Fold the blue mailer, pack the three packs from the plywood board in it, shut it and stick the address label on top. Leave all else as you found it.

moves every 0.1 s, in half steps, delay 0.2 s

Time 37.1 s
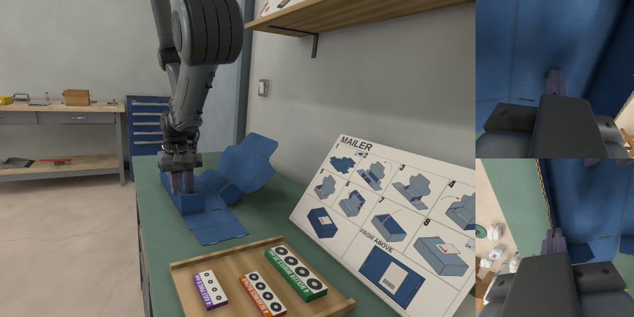C517 R458585434499600507589497546003e487482359 L463597465511598481415500448000e430481535

hold
L497498501496508498500
L493474501495514496500
L492424503498508490500
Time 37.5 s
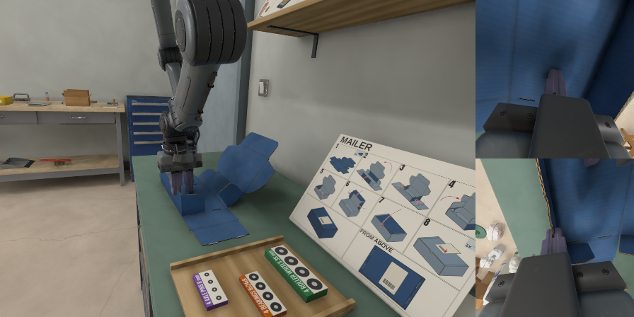C517 R458585434499600508589497546002e488482359 L463597465511598482415500448000e430480535

L485390509501500487500
L456402527501498487500
L423434544500496485500
L398470548500496485500e444460546
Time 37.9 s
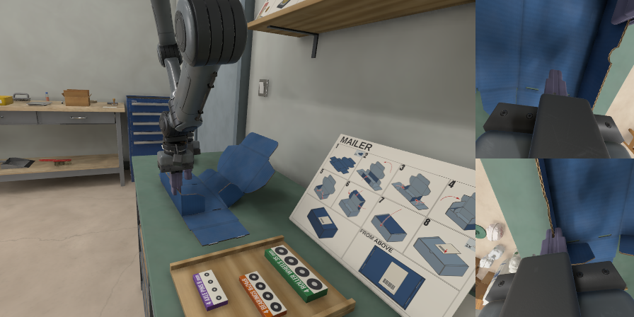C517 R458585434500600508589497546002e488482359 L461583466516597480412504453000e426475545

L385500541502496486500e444476520
L387532527502496486500e444502488
L392560514502496486500e450524460
L422590511502496486500e466540436
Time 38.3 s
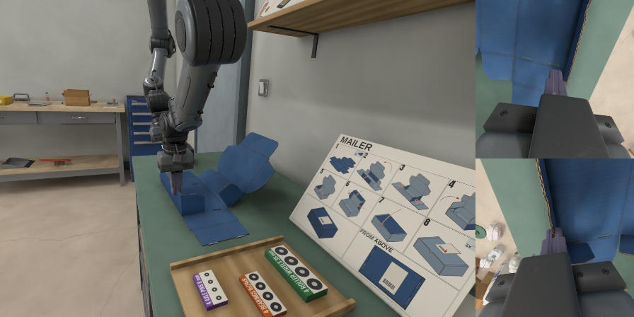C517 R458585434499600508589497546002e488482359 L441574475526594480414514451000e414467555

L459602515501496487500e484544428
L509568521499498497500
R499512497 L546524524496504509500
L565506521493508521500
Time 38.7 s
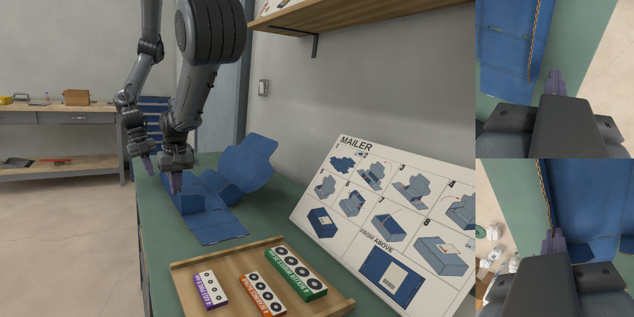C517 R458585434500600508589497546002e488482360 L425592478537591482417523448000e407474543

L566504503493510532500
L562502482493512538500
L558500464495510539500
L546498447500508537500
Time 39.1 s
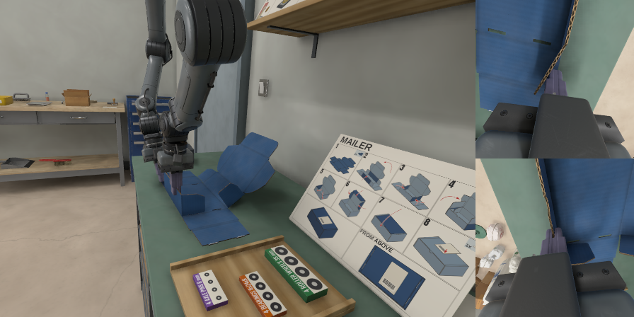C517 R458585434499600507589497546002e488481359 L434596482526594477414512451000e416472548

L535498441507506531500e567528452
L528500433515504517500
L521500435524500504500
L504500458
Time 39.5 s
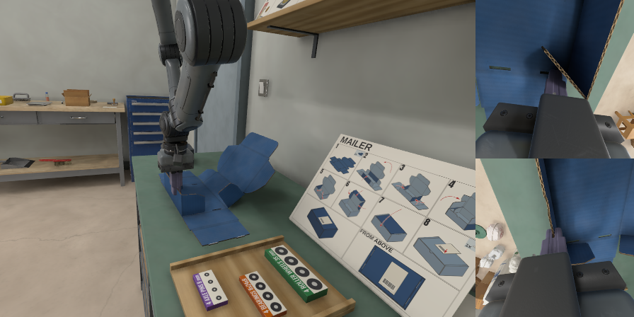C517 R458585434499600507589497546002e488482359 L446596472496597476411486457000e430476543

L500498485506500500500
hold
L498500499
hold
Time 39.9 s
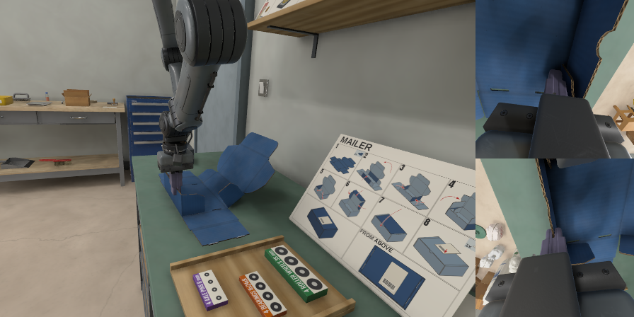C517 R458585434500600508589497546002e488482359 L449597463494599487411489455000e434481533

hold
L503456523492500499500
L508410544484500496500
L512392559486500492500
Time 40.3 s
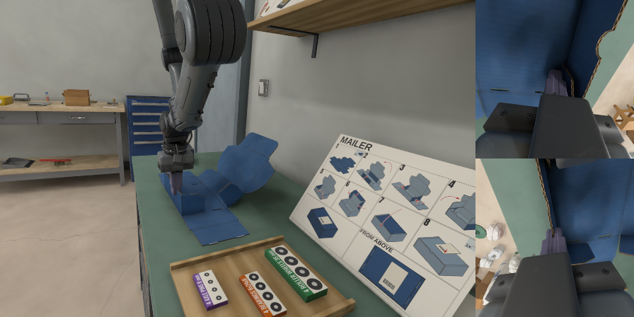C517 R458585434499600508589497546002e488482359 L449595463494599486411489455000e434481533

L508400553489500491500e475432596
L499442580490498487500
L492488609491498485500
L500526619492498484500
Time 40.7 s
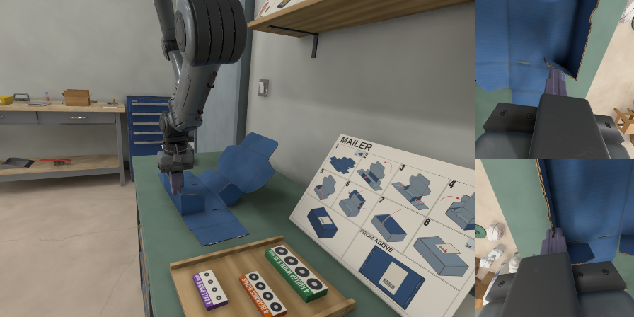C517 R458585434499600508589497546002e488482359 L451574476501597477411490456000e429468554

L526548610492496484500
L549560596489498485500
L567562584488498486500
L584560569489498491500e543524479
